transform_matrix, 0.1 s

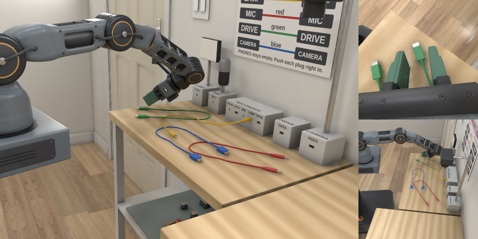R 595 118 846, -45 66 -60, 82 57 1, 33. Base. Camera -178 -873 1207, 64 69 -33, 74 -67 3
matrix: -0.348 0.822 -0.451 0.595 0.492 0.570 0.658 0.118 0.798 0.007 -0.603 0.846; gripper: 0.033
base: 0.000 0.000 0.000

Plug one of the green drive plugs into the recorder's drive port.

matrix: -0.320 0.841 -0.436 0.587 0.497 0.541 0.679 0.130 0.807 0.001 -0.591 0.829; gripper: 0.031
